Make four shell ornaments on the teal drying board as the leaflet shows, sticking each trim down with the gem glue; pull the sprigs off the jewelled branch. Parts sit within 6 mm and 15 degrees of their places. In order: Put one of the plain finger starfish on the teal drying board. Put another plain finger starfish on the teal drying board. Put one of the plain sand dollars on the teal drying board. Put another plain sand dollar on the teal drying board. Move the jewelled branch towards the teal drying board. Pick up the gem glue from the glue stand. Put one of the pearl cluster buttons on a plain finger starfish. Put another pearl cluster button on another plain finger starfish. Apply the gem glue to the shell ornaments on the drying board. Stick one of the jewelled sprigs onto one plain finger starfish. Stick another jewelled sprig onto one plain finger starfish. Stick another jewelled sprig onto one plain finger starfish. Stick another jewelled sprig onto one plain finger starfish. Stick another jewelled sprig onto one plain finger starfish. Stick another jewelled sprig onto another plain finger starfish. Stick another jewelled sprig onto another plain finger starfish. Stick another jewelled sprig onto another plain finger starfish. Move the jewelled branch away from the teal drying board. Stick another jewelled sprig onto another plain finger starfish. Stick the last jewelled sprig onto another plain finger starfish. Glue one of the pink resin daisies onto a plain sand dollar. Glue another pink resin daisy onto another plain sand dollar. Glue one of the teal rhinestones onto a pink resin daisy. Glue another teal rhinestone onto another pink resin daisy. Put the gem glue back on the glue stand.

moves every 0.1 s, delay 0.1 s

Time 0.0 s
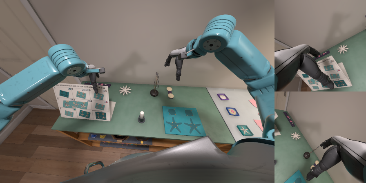C550 R545572344500600500476500597096t515488623i521606624m504606625e611557296 L447586337500600500524500403096t515512623i521394624m504394625e394559274 E486550

hold
E509496
E530487
E551479
E557476
E542483
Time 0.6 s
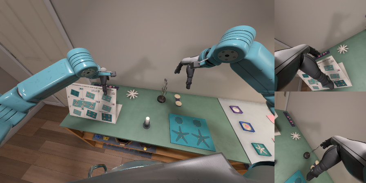C546 R564573334500600500493500600096t515488623i521606624m504606625e621558275 L466587344500600500507500400096t515512623i521394624m504394625e403560290 E495546

hold
hold
hold
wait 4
Li499500500m500505500
Li497500500m500529496
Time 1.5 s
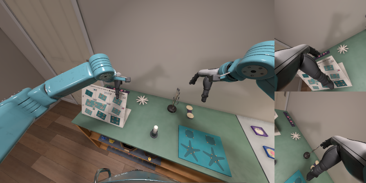C544 R572574328500600500501500600096t515488623i521606624m504606625e624559265 L475588345500600500499500400096t515512623i521394624m504394625e408561297 E500544

Li496500500m501553477
Li495500500m502553460
Lm502532455
Lm501511471
Lm500501489
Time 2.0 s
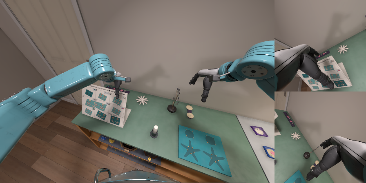C544 R572574328500600500501500600096t515488623i521606624m504606625e624559265 L475588345500600500499500400072t515512623i515395624m506455582e408561297 E500544

Lm500501496
hold
hold
hold
hold
L493502501500498500500t500495502i500511502
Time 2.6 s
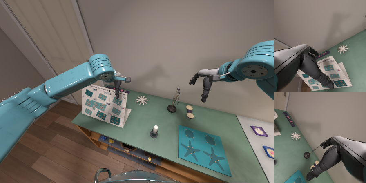C544 R572574328500600500501500600096t515488623i521606624m504606625e624559265 L475588345500600500499500400072t515512623i515395624m506457574e408561297 E500544

L484505501500496500500t500489501i500516500
L474507502500494500500t500489501i500516497
L467509502500493500500t500489500i500512490
L458513503500490500500t500490495i501511483
L451515504500488500500t500489489i501510487
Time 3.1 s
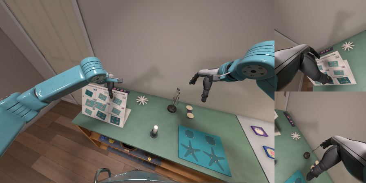C544 R572574328500600500501500600096t515488623i521606624m504606625e624559265 L460592347500600500511500401044t516496624i516419615m506457574e398563291 E500544

L446516505500487500500t500488483i501510492
L445516505500487500500t500490486i501510498e472498476
L445515504500487500500t501489492i501505500e474496476
L447515504500487500500t501490497i500504500e478497477
L452514504500488500500t500498499i500503499
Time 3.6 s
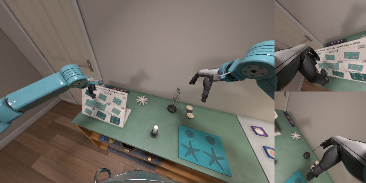C544 R572574328500600500501500600096t515488623i521606624m504606625e624559265 L433600349500600500532500405022t516481607i517430608m506457574e386563281 E500544

L457512503500490500500t500496499i501509497m500500498
L464510503500491501500t501500500i500501500m500499500
L471508503500493501500t501498500m500500501
L478507502500495500500t500498500i500500501m500500501
L484505501500496500500t500498500i500498501
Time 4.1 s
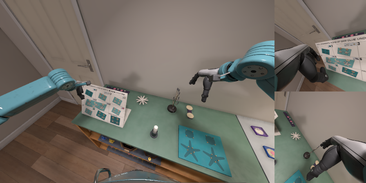C544 R572574328500600500501500600096t515488623i521606624m504606625e624559265 L413606351500600499548500412016t517476606i517433607m506457574e380562272 E500544

L492503500
L497501500
hold
hold
B500497495
B499487482
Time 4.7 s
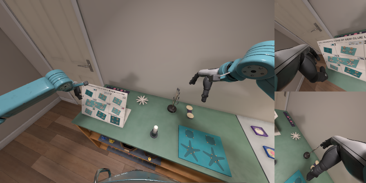C544 R572574328500600500501500600096t515488623i521606624m504606625e625559264 L410607351500600499550500413015t517474606i517432608m506457574e379562271 E500544

B497474465
L505498500 B496463451
B495456442
B494454439
B495458444
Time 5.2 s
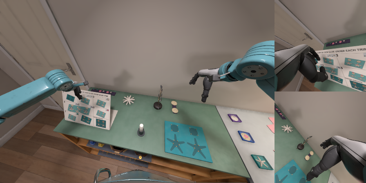C544 R572574328500600500501500600096t515488623i521606624m504606625e624559265 L410607351500600499550499413015t517474606i517432608m506457574e378562271 E500544

B496467455
B497479471
B499491487
B502493489
B504483475
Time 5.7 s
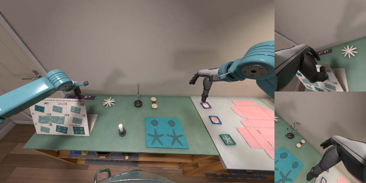C544 R572574328499600500501500600096t515488623i521606624m504606625e623559265 L410606351499600499550500413015t517474606i517432608m506457574e378562271 E500544

B506468458
B507458445
B507453439
B507454440
B506460447
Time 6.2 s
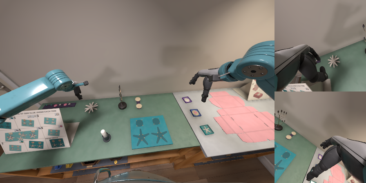C544 R572574328500600500501500600096t515488623i521606624m504606625e623559264 L410606351500600499550499413015t517474606i517432608m506457574e378562271 E500544

B505470459
B503482476
hold
hold
hold
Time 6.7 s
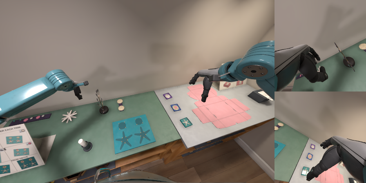C544 R572574328500600500501500600096t515488623i521606624m504606625e623559265 L410606351500600499550500413015t517474606i517432608m506457574e378562271 E500544

hold
hold
hold
hold
hold
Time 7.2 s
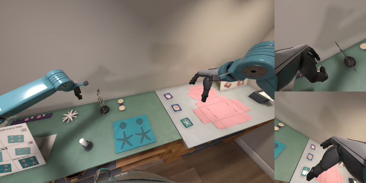C544 R572574328500600500501500600096t515488623i521606624m504606625e624559265 L410606351500600499550500413015t517474606i517432608m506457574e378562271 E500544

R501503500 L501503500e501505500
R501508500e499510501 L501508500e502515500
R500514500e499517503 L500514500e502524500
R499519501e499523503 L500520500e502529500
R500524501e500525502 L500524501e503532500
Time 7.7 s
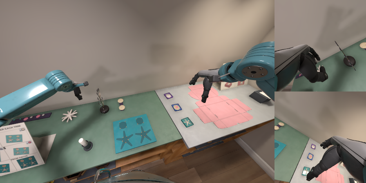C544 R572574328500600500501500600096t515488623i521606624m504606625e624560265 L410607351500600499550499413015t517474606i517432608m506457574e379564270 E500544

R500529500e500526500 L500528501e503533500
R500526500e501524501 L500526500e502531500
R500523501e500523502 L500523500e501529501
R500521501e500523503 L500522500e501527501
R500522500e500523502 L500522500e501526501
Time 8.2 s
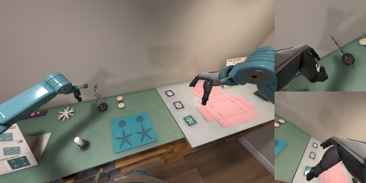C544 R572576325500600500501500600096t515488623i521606624m504606625e624561263 L410608349500600500550500413015t517474606i517432608m506457574e380569268 E500544

R500520500e500521503 L500520500e501525502
R500520500e501521503 L500520500499500500500e501525502
R500520500499500500500e501521503 L500520500e501525502
R500520500e501520503 L500520500e500525501
R500520500e501521502 L500521500e500526501
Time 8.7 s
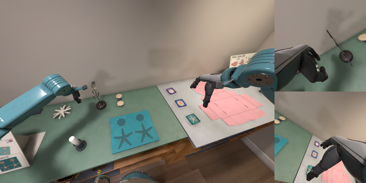C544 R572576322500600500501500600096t515488623i521606624m504606625e625562261 L410609345500600499550499413015t517474606i517432608m506457574e380572265 E500544

R500521500e502521502 L500521500e501526501
R500520500e502520502 L500519500e500525501
R500518500e502520503 L500518500e500526501
R500517499e501520503 L500517500e501527501
R500514499501500500500e501519504 L500514500501500500500e501525502
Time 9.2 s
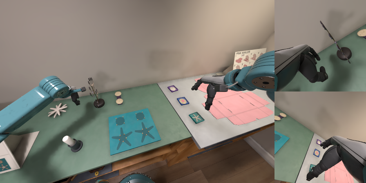C544 R572576319500600499501501600096t515488623i521606624m504606625e625562259 L410608342500600499550499413015t517474606i517432608m506457574e381575262 E500544

R500508499e501513504 L500508500e502520502
Le503511501
hold
L500500499
hold
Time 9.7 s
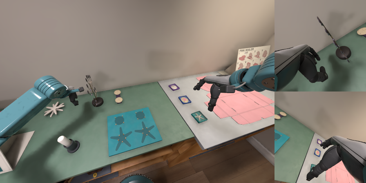C544 R572573316500600500501500600096t515488623i521606624m504606625e626561258 L410606340500600500550500413015t517474606i517432608m506457574e381577260 E500544

hold
L492503501500498500500
R500500500 L483505501500496500500
L472509502500494500500
L463512502500492500500
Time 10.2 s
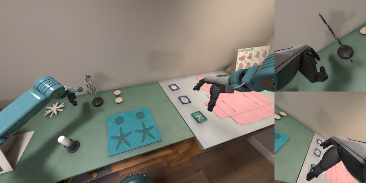C544 R572574316500600500501500600096t515488623i521606624m504606625e626561258 L407607340500600500553500415015t517474606i517432608m506457574e381577259 E500544

L453514503500489500500
L447516504500487500500
L443517504500486501500
L441517503501486501500
L441517503501486501500
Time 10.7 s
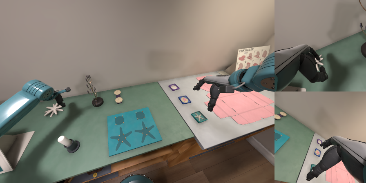C544 R572574316500600500501500600096t515488623i521606624m504606625e626561258 L378616342500600499571499429015t517474606i517432608m506457574e377575254 E500544

L443517503500486501500
L448516504500487501500e503499509
L454516504501489501500e504499511
L463517503501491501500
L473518502501493501500
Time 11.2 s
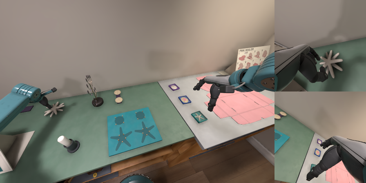C544 R572573316500600500501500600096t515488623i521606624m504606625e626561258 L350624344500600499585500448015t517474606i517432608m506457574e379574258 E500544

L485517501
L495514501
L499509501500500500500
L500505501
hold
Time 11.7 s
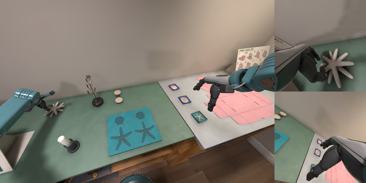C544 R572573316500600500501500600096t515488623i521606624m504606625e626561258 L344632344500600500588500452015t517474606i517432608m506457574e381576261 E500544

hold
hold
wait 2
L501501497500499500500
L501501494
L500501494
